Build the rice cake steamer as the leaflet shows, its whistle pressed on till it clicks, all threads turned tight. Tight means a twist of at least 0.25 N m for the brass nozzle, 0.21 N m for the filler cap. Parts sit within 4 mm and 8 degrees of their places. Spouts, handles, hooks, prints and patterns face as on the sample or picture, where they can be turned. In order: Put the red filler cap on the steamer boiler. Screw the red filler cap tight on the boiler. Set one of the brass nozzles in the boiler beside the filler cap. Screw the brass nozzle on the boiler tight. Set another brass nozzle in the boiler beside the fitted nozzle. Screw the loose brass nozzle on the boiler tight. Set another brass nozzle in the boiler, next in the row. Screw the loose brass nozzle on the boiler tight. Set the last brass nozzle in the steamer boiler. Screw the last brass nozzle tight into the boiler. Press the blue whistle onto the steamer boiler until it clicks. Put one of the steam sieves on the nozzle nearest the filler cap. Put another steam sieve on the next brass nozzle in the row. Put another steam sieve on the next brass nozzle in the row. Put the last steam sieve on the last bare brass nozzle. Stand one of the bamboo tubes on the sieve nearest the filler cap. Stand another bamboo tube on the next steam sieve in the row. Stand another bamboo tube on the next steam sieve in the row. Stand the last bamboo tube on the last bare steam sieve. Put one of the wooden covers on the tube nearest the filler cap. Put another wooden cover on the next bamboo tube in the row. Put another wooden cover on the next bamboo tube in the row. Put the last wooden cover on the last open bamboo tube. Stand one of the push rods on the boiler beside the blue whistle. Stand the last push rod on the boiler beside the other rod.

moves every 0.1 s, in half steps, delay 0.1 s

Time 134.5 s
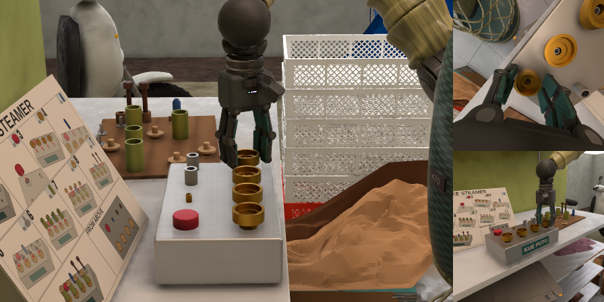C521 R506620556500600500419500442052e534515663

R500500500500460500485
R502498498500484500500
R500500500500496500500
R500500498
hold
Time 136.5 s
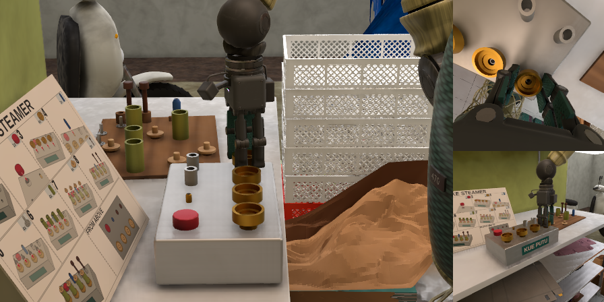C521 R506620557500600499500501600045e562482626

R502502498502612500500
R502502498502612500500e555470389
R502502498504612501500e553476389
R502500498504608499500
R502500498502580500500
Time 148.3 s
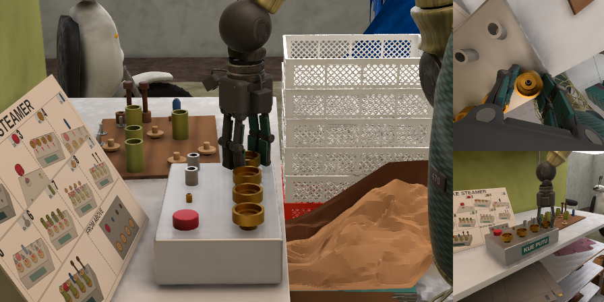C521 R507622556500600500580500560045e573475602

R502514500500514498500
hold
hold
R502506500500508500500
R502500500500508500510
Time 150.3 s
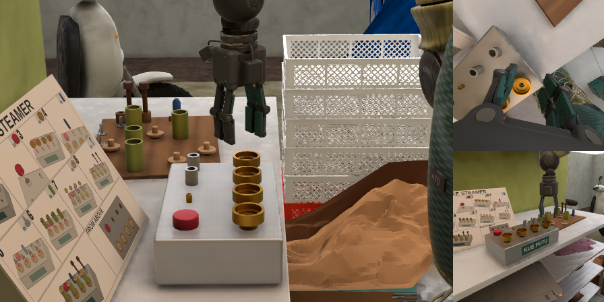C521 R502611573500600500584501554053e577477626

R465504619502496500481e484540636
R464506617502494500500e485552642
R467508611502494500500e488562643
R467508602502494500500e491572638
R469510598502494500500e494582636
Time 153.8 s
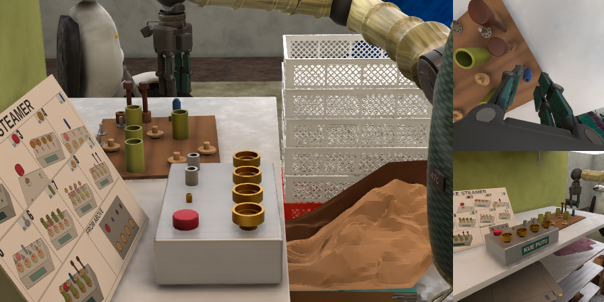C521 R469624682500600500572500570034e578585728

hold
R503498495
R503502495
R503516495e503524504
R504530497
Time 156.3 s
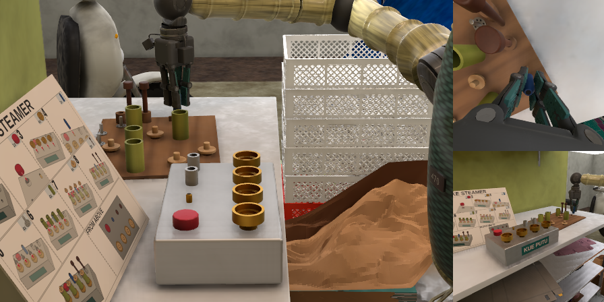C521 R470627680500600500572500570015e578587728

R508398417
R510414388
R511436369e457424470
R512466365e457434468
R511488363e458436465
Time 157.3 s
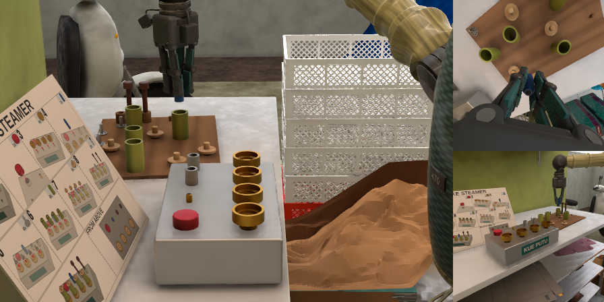C521 R475607617500600501572499570015e554546706

R512500367e440438426
R512500367e439440420
R511502371e440446414
R511502371e441450410
R511500369e442452404
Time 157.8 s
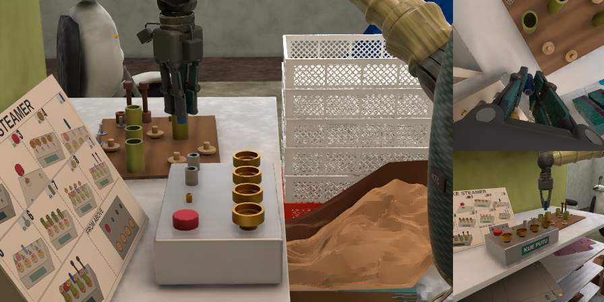C521 R478607578500600501572499570015e537530683

R510500367e443456399
R510502367e446462394
R511504369e450468394
R511500369e453472389
R511500371e460478390
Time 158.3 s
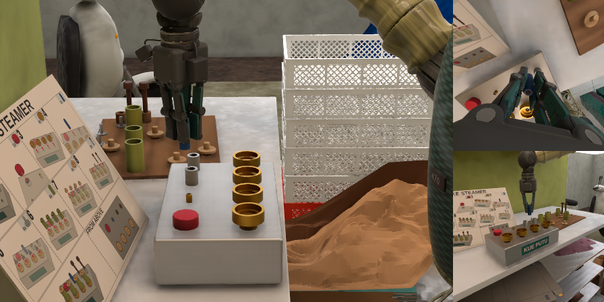C521 R481607543500600501572499570015e523519654

R509502384e465484399
R508502409e474490420
R504504438e483496446
R502514467e488504472
R500524488e489508488
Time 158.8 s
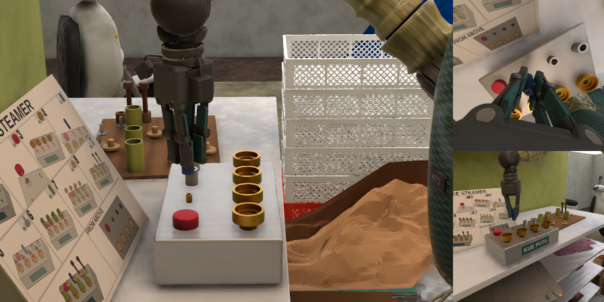C521 R483609525500600500572500570015e517517635

R500524498
R500516500
R500508500
hold
hold
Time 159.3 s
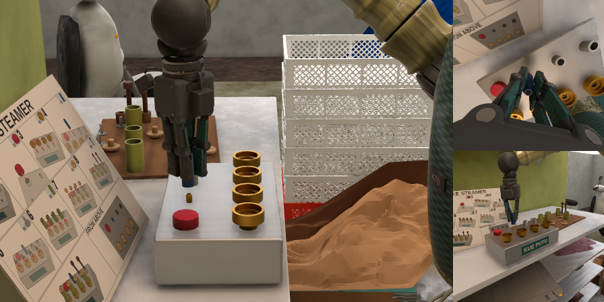C521 R482613525500600500572500570015e516518634

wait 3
R501496496
hold
R501496496
hold
R500500500
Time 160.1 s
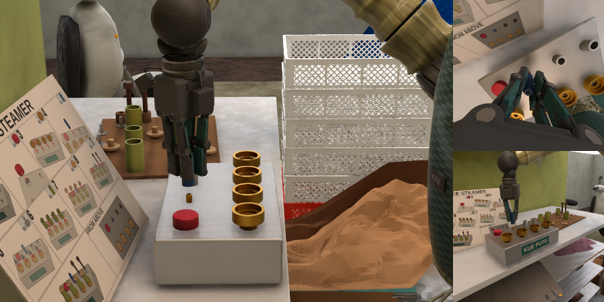C521 R482612524500600500572500570015e516517634

hold
R500504500
R502510500
R502516500
R500516500
R500512500
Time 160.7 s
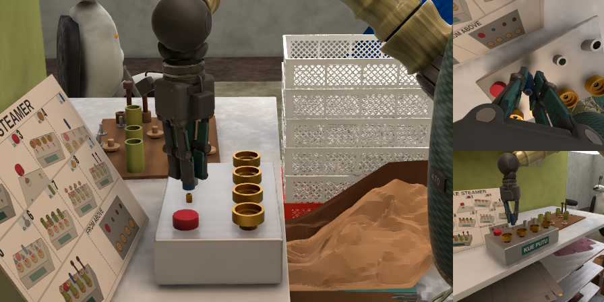C521 R483614525500600500572500570015e516518633

R500508500e494506501
R502506500e494508501
R500508500
R500512500
R500512500
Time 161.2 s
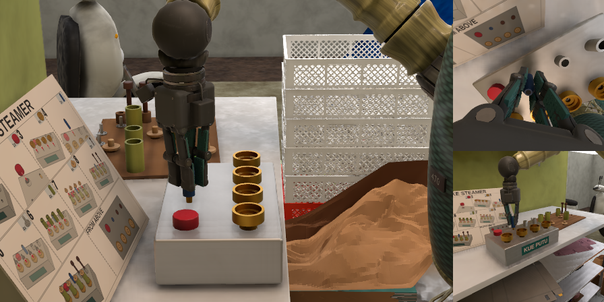C521 R482617525500600500572500570015e514519633

R502512500
R502510500
hold
R500502498
hold
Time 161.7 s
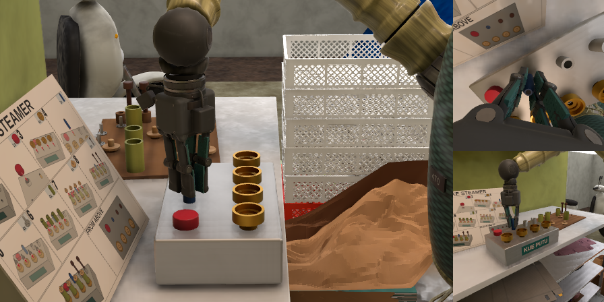C521 R483619525500600500572500570015e514519633

hold
R500508500
R500514500
R500522500
R500530500e487514495
R500536500
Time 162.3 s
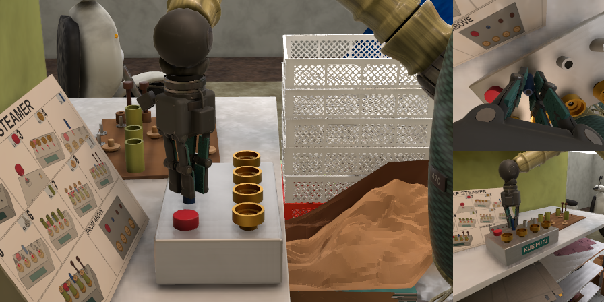C521 R483619525499600500572501570015e514520633

R500542500
hold
R500544500
hold
hold
R500526500
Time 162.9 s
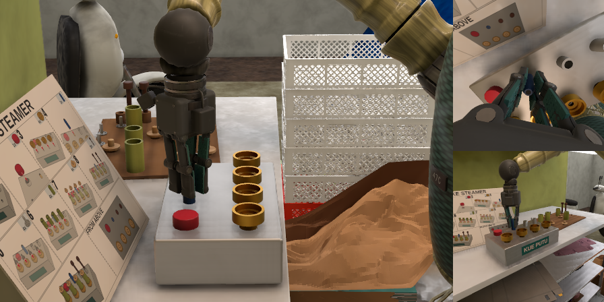C521 R483619525499600500572501570015e513520633

R500512500
R500504500
R500498500e498502500
R500496500
hold
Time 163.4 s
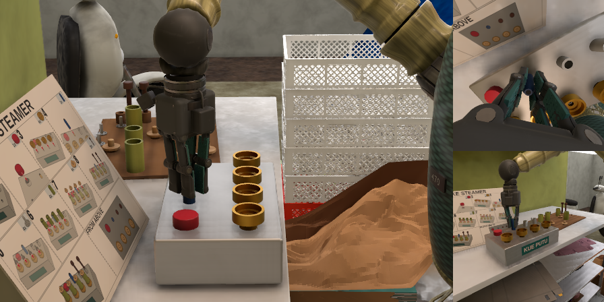C521 R483619525500600500572501570015e514520633

hold
R500496500502500500512
hold
hold
hold
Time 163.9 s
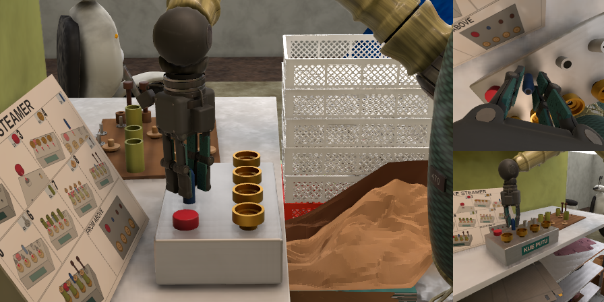C521 R483619525500600500572500570027e514519633

hold
hold
R500490498
R500476498
R500450500e515488511
R499432504e518486517
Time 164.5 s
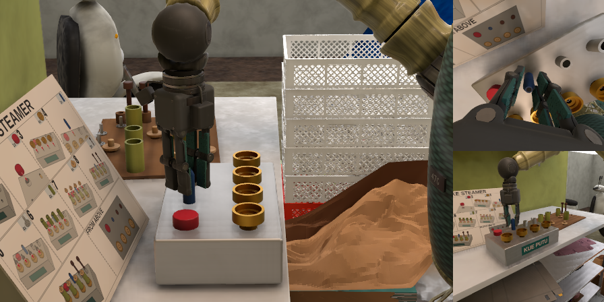C521 R483615525500600500572500570027e516518633

R494440520
R487460537
R474482564e515508556
R462494585500500500494e513520573
R452504597e511528577
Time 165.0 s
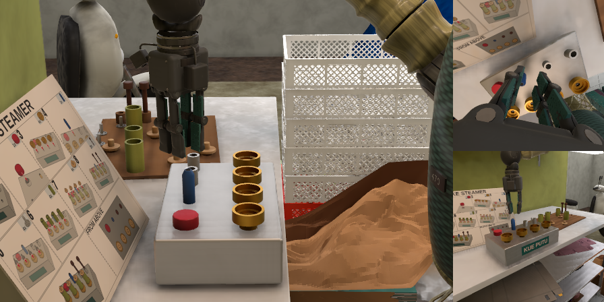C521 R478604535500600500572500570027e520518646

R444508597e513530573
R438514596e509534566
R433518595e506536560
R429524592e502538553
R428528588e501536545
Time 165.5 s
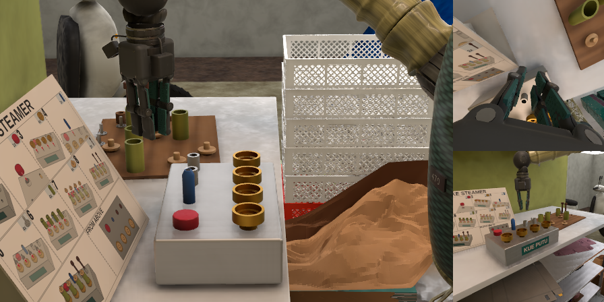C521 R462607562500600500572500570021e522528664

R425532586e500538539
R423534587e497538535
R425538586e496536529
R425538586e495536527
R429536585e495536524
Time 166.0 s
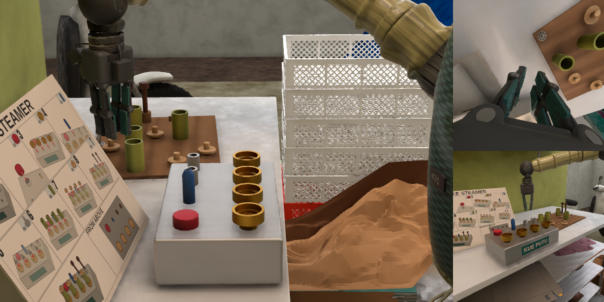C521 R442617586500600500572500570021e521538674

R436530578e494532520
R451524561
R469520539
R485514519
R495508505
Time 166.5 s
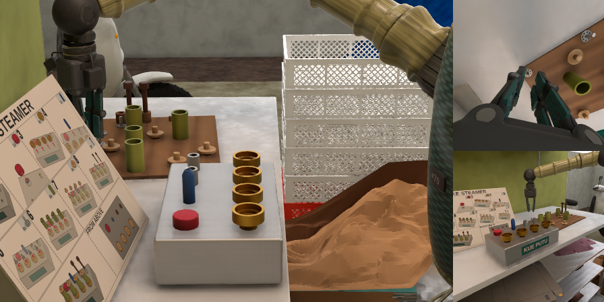C521 R429624603500600500572500570021e520544677

hold
R500502498500500500500
R500500498
hold
hold
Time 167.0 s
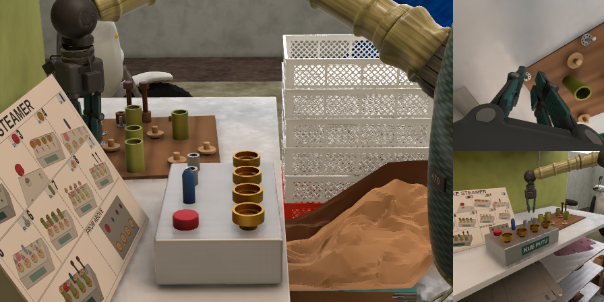C521 R428625603500600500572500570021e520544677

hold
hold
R502512500
R502528498
R500540498e492518502
R500544500e491522504
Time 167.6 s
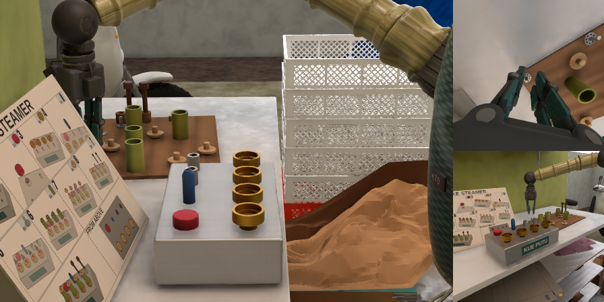C521 R428630603500600500572500570021e519546677

R500542500
R502532500
R502522498
R502512500
R500504500
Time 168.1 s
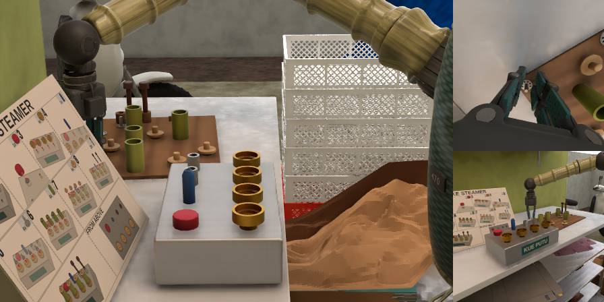C521 R428638603500600500572500570021e518549677

hold
R502500498500500500486
hold
hold
R500498500500500500497
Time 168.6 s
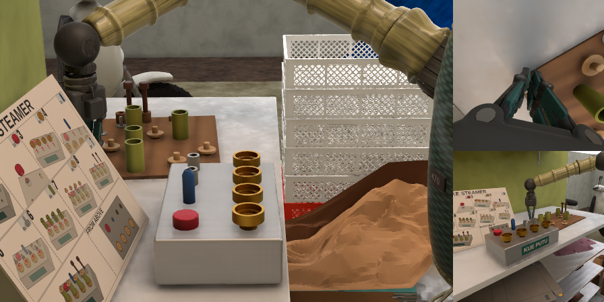C521 R428638603500600500572500569007e518549677

hold
hold
hold
R502488498
R503474495
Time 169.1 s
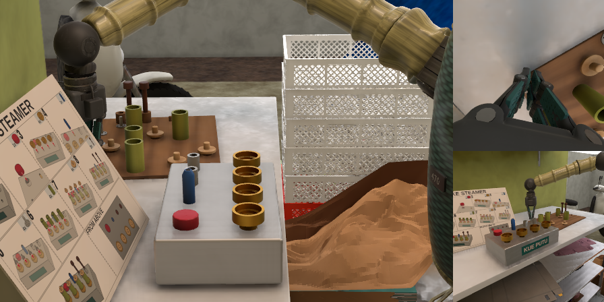C521 R428638603500600500572500569006e518549677

R513444483e510480498
R524418467e515468495
R542400443e518454486
R558394421e518444476
R569398409e516440470
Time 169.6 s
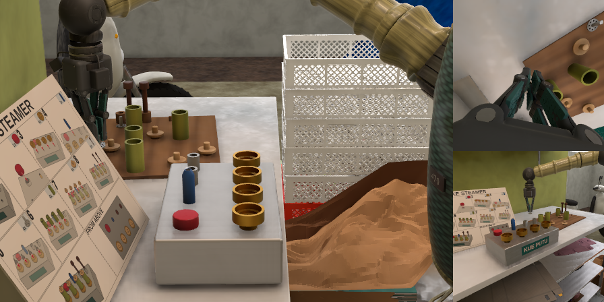C521 R437616591500600500572500570006e522539674

R571410404e513444465
R572438402e506452460
R572468402e500462457
R573490404e495468456
R571498406e493470453
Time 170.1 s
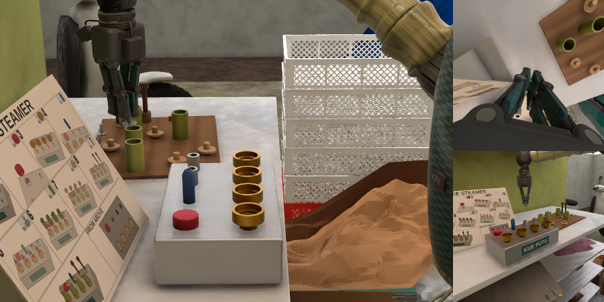C521 R456602566500600500572500570006e523526664

R573500404e492470449
R573502404e491472443
R572502402e490472439
R571502404e491472434
R573502404e492472430
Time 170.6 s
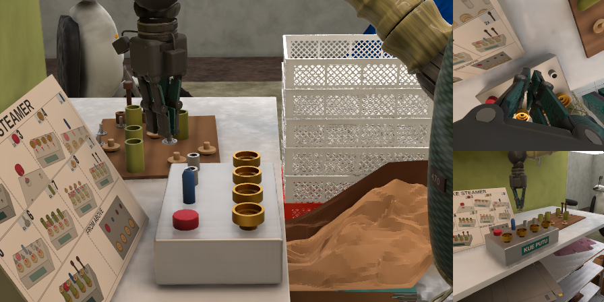C521 R476602540500600500572500570006e521517647

R573502404e494474428
R573506404e493476424
R571512404e492478420
R567516409e494482420
R563520416e495486422
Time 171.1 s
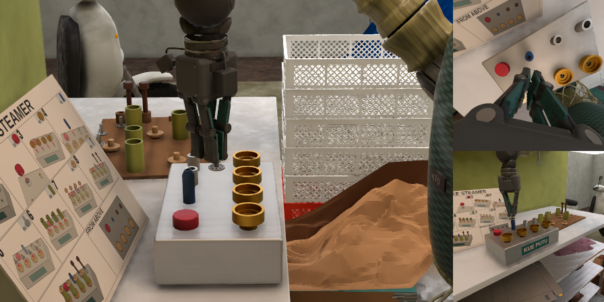C521 R495604514500600501572500570006e520510626

R548522435e493492436
R532520455e493498456
R516518478e496504478
R505514493e496504493
Re496504499
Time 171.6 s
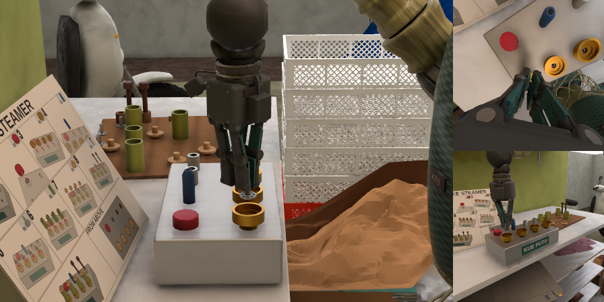C521 R503609504500600500572500570006e519509615

R500502500
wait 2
R500500500
hold
R500502500
R500508500
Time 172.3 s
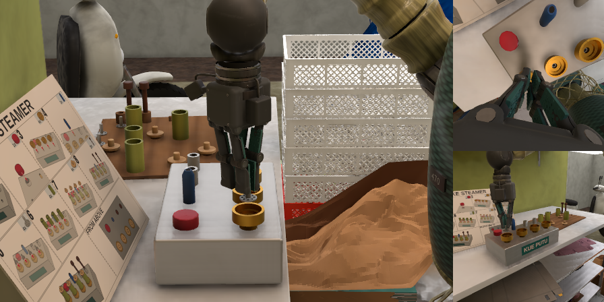C521 R503610504500600500572500570006e519510615

R500516500
R500522500
R500522500
R500516500e493508495
R502510498e493506497
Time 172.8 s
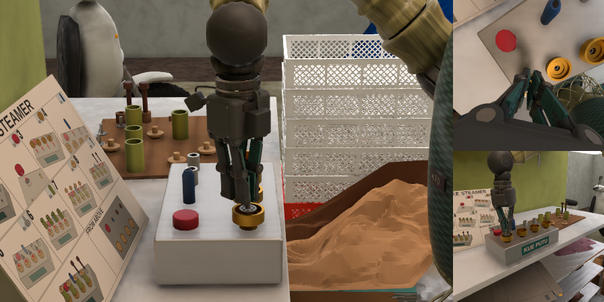C521 R503615504500600500572500570006e517511614

R502508500e495504497
R502506500e498502498
R500506500
R500506500
hold
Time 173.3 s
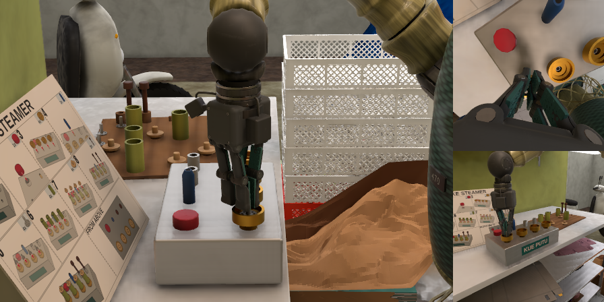C521 R503617504500600500572500570006e517512614

hold
hold
R500500500500500500513
hold
hold
hold
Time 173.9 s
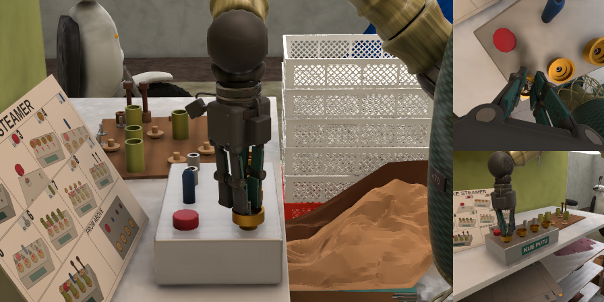C521 R503617504500600500572500570019e517512614

hold
hold
R500490500
R497478505
R489456518e512492528
R479440537e516492552
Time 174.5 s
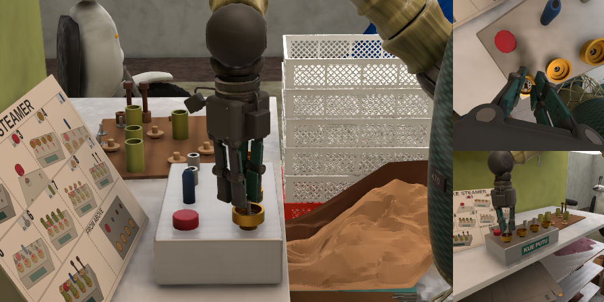C521 R502612506500600500572500570019e518510616

R462448567500498500500e515500575
R451470589e510512590
R443488603e509522598
R438498610500498500503e510528600
R439502612e511530596
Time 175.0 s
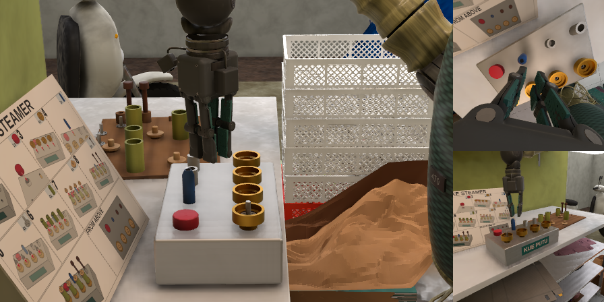C521 R488604529500600499571500571023e521514641

R439504612502496502500e514532591
R440508610e515536585
R438510610502496500500e516538582
R438512610502496500500e516540578
R437516613502496502500e517542574
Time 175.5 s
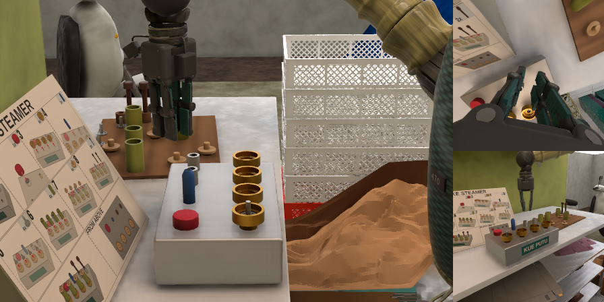C521 R470607563500600500568500573022e526525665

R438520608500494502500e518542568
R438522608502494500500e516542562
R436524611502494500500e516544558
R438528610e515544554
R438528610502496502500e516542550
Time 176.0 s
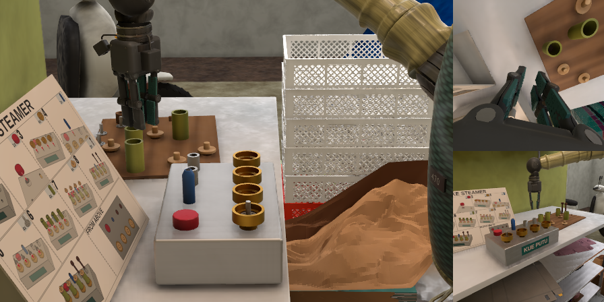C521 R455613590501600499565500576022e530537682

R438528610502494502500e515540544
R436528611e512540538
R436528611500498502500e511538535
R436526611500498502500e508534529
R438520608502496502500e504530522
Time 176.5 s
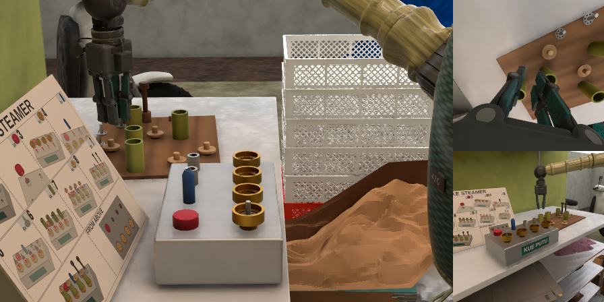C521 R438620621500600499562500578022e533548693

R440518606e501528516
R445516595e498524511
R456512574
R471510549
R484504524
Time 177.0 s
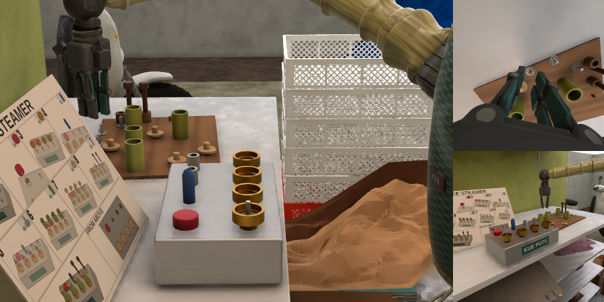C521 R426625644501600500561500579022e533554696

R493502507
hold
hold
hold
hold
hold
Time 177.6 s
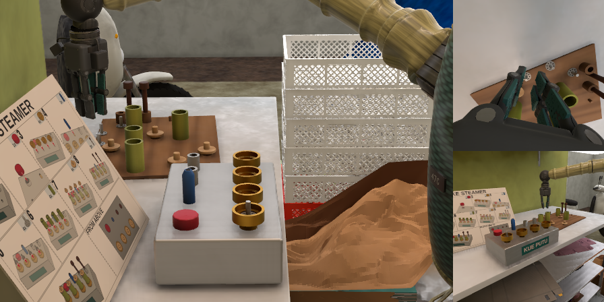C521 R425625645500600500561500579022e533554696

hold
R502498498
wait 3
R502512498
R502528498
R500540500
R500542500e495520505
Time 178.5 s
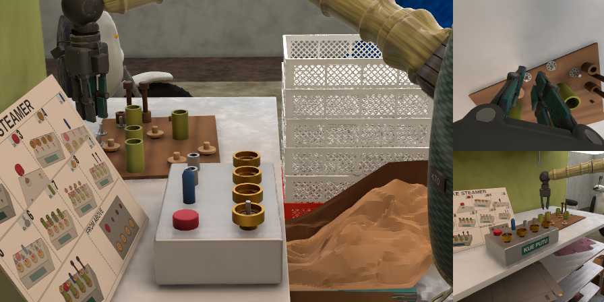C521 R425629644500600500561500579022e532555696

R502540498
R502534498
R502522498
R500510500
R500502500
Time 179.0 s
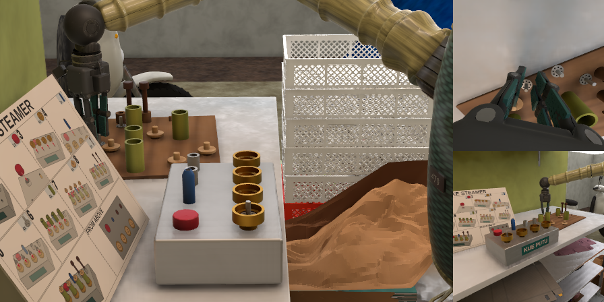C521 R425638644500600500561500579022e531558696

hold
R502498498500500500484
hold
hold
hold
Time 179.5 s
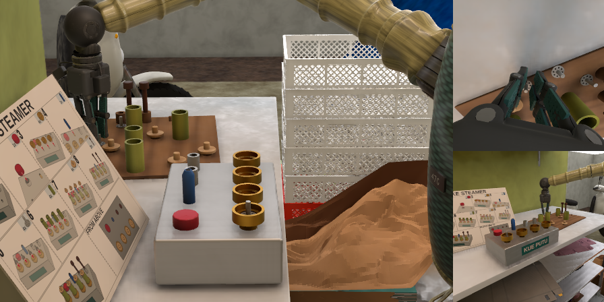C521 R425638645500600500561500579007e531558696

hold
hold
R500488498
R502474498
R505444493e508484500
R513416481e512476500
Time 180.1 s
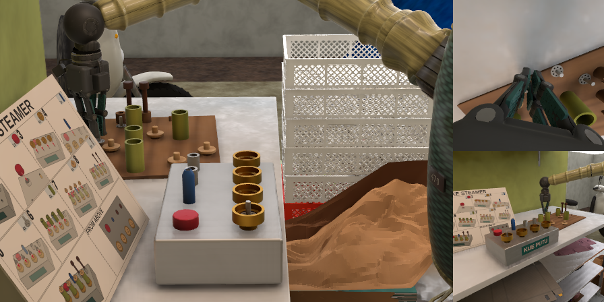C521 R425634644500600500561500579006e532556696

R528400456e515462495
R545398428e516454489
R559410407e513454485
R566430393e509456482
R571462388e502462479
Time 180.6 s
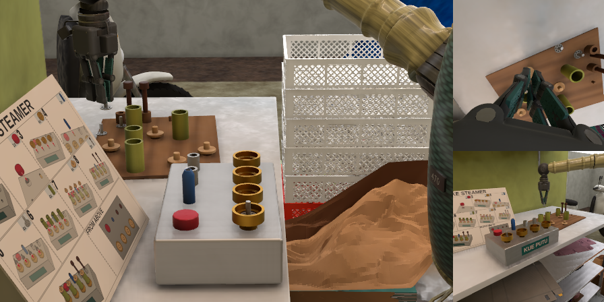C521 R436610628499600500561500579006e536545694

R571486388e497468476
R571498388e493472473
R571500388e487470468
R571500388e485468464
R573502385e481466457
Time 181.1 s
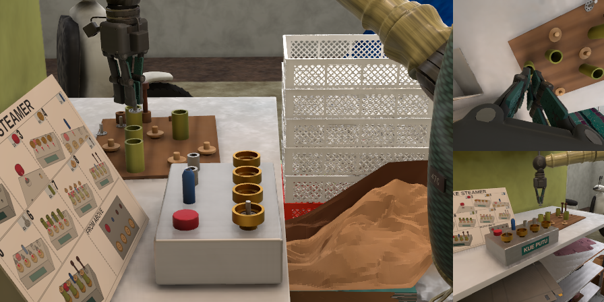C521 R455606598500600501561500579006e534536685

R571502388e480466451
R571502388e479464445
R571500388e478464439
R571502386e476462433
R571502386e477462427
